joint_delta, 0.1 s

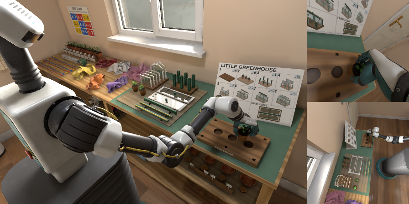R joints 38 15 65 -9 -70 31, 610 -420 858, -2 -3 -100, 80 -60 1, 43, tips 15 15 124, 21 73 125, 4 74 125, -12 67 122, -28 69 109. Torso joints 354. Base. Camera -115 -582 1555, 58 58 -58, 63 -76 -13

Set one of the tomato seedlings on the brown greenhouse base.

R516526443543559446485t501509499i500495499m500496499l500501500 B500500500
